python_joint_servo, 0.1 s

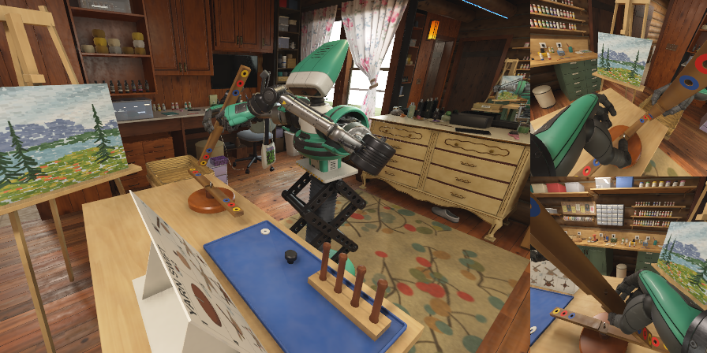R joints 82 59 -54 122 73 -53 64, 503 -54 302, 10 64 -76, 95 16 27, 30, tips 14 23 124, 21 69 125, 4 69 126, -12 65 122, -27 66 109. L joints 91 70 -55 115 106 -58 48, 478 130 348, -8 -69 -72, -97 21 -9, 30, tips 16 -15 108, 16 -77 109, 6 -44 74, -10 -40 66, -21 -39 60. Torso joints 232. Base. Camera 707 1015 536, -34 -86 -39, -93 37 1
right.servo_j([1.429, 1.027, -0.947, 2.134, 1.282, -0.918, 1.109])
right.gripper.move(0.030)
right.move_thumb(0.014, 0.023, 0.124)
right.move_index(0.021, 0.069, 0.125)
right.move_middle(0.004, 0.069, 0.126)
right.move_ring(-0.012, 0.065, 0.122)
right.move_little(-0.027, 0.066, 0.109)
left.servo_j([1.593, 1.224, -0.965, 2.008, 1.850, -1.016, 0.836])
left.gripper.move(0.030)
left.move_thumb(0.016, -0.015, 0.108)
left.move_index(0.016, -0.077, 0.109)
left.move_middle(0.006, -0.044, 0.074)
left.move_ring(-0.010, -0.040, 0.066)
left.move_little(-0.021, -0.039, 0.060)
torso.move(0.232)
base.move(0.000, 0.000, 0.000)

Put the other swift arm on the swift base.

right.servo_j([1.402, 1.002, -0.969, 2.101, 1.285, -0.844, 0.916])
right.gripper.move(0.015)
right.move_thumb(0.015, 0.050, 0.116)
right.move_index(0.021, 0.054, 0.121)
right.move_middle(0.004, 0.060, 0.123)
right.move_ring(-0.012, 0.060, 0.121)
right.move_little(-0.027, 0.065, 0.109)
left.servo_j([1.505, 1.303, -0.966, 2.032, 1.890, -1.020, 0.606])
left.gripper.move(0.023)
left.move_thumb(0.016, -0.023, 0.106)
left.move_index(0.017, -0.071, 0.108)
left.move_middle(0.006, -0.044, 0.071)
left.move_ring(-0.010, -0.040, 0.063)
left.move_little(-0.021, -0.039, 0.058)
